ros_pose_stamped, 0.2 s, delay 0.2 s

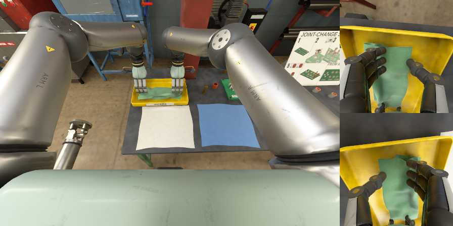R 635 -41 22, -20 0 -98, -98 -2 20, 40, tips 0 -30 145, 23 28 147, 0 28 147, -23 28 147. L 634 166 21, -20 -1 -98, 98 2 -20, 40, tips 0 30 145, 23 -28 147, 0 -28 147, -23 -28 147. Base. Head 0 57. Camera 126 1 534, 54 0 -84, 0 -100 0
right_pose: {position: {x: 0.6351, y: -0.0414, z: 0.0222}, orientation: {x: 0.712, y: -0.695, z: -0.072, w: 0.070}}
right_gripper: {position: 0.0402}
right_thumb: {thumb_x: 0.0000, thumb_y: -0.0296, thumb_z: 0.1449}
right_index: {index_x: 0.0230, index_y: 0.0282, index_z: 0.1465}
right_middle: {middle_x: 0.0000, middle_y: 0.0283, middle_z: 0.1465}
right_ring: {ring_x: -0.0230, ring_y: 0.0279, ring_z: 0.1467}
left_pose: {position: {x: 0.6341, y: 0.1661, z: 0.0207}, orientation: {x: -0.695, y: -0.712, z: 0.071, w: 0.069}}
left_gripper: {position: 0.0404}
left_thumb: {thumb_x: 0.0000, thumb_y: 0.0297, thumb_z: 0.1453}
left_index: {index_x: 0.0230, index_y: -0.0283, index_z: 0.1466}
left_middle: {middle_x: 0.0000, middle_y: -0.0284, middle_z: 0.1468}
left_ring: {ring_x: -0.0230, ring_y: -0.0281, ring_z: 0.1467}
base: {forward: 0.0000, left: 0.0000, turn_left: 0.000}
head: {pan: 0.000, tilt: 1.000}

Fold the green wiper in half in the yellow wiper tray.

right_pose: {position: {x: 0.6349, y: -0.0401, z: 0.0144}, orientation: {x: 0.712, y: -0.695, z: -0.073, w: 0.070}}
right_gripper: {position: 0.0403}
right_thumb: {thumb_x: 0.0000, thumb_y: -0.0297, thumb_z: 0.1449}
right_index: {index_x: 0.0230, index_y: 0.0286, index_z: 0.1465}
right_middle: {middle_x: 0.0000, middle_y: 0.0286, middle_z: 0.1465}
right_ring: {ring_x: -0.0230, ring_y: 0.0280, ring_z: 0.1467}
left_pose: {position: {x: 0.6309, y: 0.1677, z: 0.0135}, orientation: {x: -0.695, y: -0.712, z: 0.071, w: 0.069}}
left_gripper: {position: 0.0405}
left_thumb: {thumb_x: 0.0000, thumb_y: 0.0293, thumb_z: 0.1453}
left_index: {index_x: 0.0230, index_y: -0.0280, index_z: 0.1465}
left_middle: {middle_x: 0.0000, middle_y: -0.0282, middle_z: 0.1465}
left_ring: {ring_x: -0.0230, ring_y: -0.0283, ring_z: 0.1467}
base: {forward: 0.0000, left: 0.0001, turn_left: 0.000}
head: {pan: 0.001, tilt: 1.000}
